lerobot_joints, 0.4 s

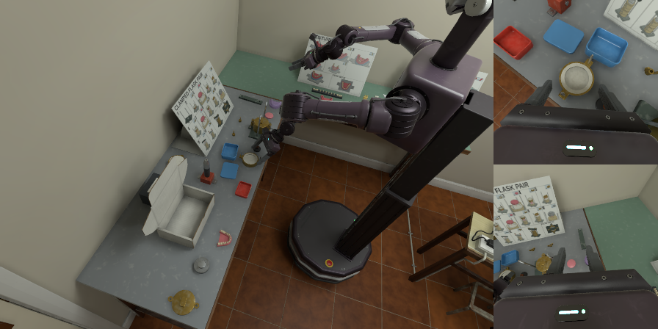R joints 81 50 -85 111 -48 -39 -60, 614 -122 325, 75 18 -64, 23 -97 0, 39. L joints 78 22 -126 82 -68 -38 34, 511 252 50, 35 49 -80, 82 -57 1, 91. Torso joints 847. Base. Camera 69 993 1039, 35 -52 -78, -77 -64 8
{"right_j1.pos": 81.3, "right_j2.pos": 50.1, "right_j3.pos": -85.1, "right_j4.pos": 110.7, "right_j5.pos": -48.3, "right_j6.pos": -38.7, "right_j7.pos": -60.0, "right_grip.pos": 36, "left_j1.pos": 78.1, "left_j2.pos": 21.7, "left_j3.pos": -125.6, "left_j4.pos": 81.6, "left_j5.pos": -68.2, "left_j6.pos": -38.2, "left_j7.pos": 34.3, "left_grip.pos": 83, "t1.pos": 846.6, "forward.pos": 0.0, "left.pos": 0.0, "turn_left.pos": 0.0}

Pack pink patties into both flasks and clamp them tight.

{"right_j1.pos": 81.4, "right_j2.pos": 50.0, "right_j3.pos": -85.0, "right_j4.pos": 110.7, "right_j5.pos": -48.5, "right_j6.pos": -38.7, "right_j7.pos": -59.8, "right_grip.pos": 36, "left_j1.pos": 78.9, "left_j2.pos": 27.0, "left_j3.pos": -129.5, "left_j4.pos": 92.9, "left_j5.pos": -60.8, "left_j6.pos": -52.7, "left_j7.pos": 24.2, "left_grip.pos": 80, "t1.pos": 845.7, "forward.pos": 0.1, "left.pos": 0.0, "turn_left.pos": 0.0}
